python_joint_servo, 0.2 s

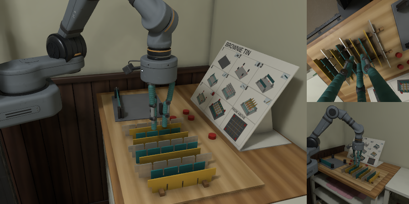R joints -6 72 28 101 -16 60 -76, 367 -315 102, -1 1 -100, 9 100 1, 25. Torso joints 726. Base. Camera -9 -873 470, 50 77 -41, 84 -54 0
arm.servo_j([-0.111, 1.250, 0.494, 1.769, -0.286, 1.042, -1.327])
arm.gripper.move(0.025)
torso.move(0.726)
base.move(0.000, 0.000, 0.000)

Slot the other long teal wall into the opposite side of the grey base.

arm.servo_j([-0.021, 1.207, 0.573, 1.651, -0.294, 1.078, -1.230])
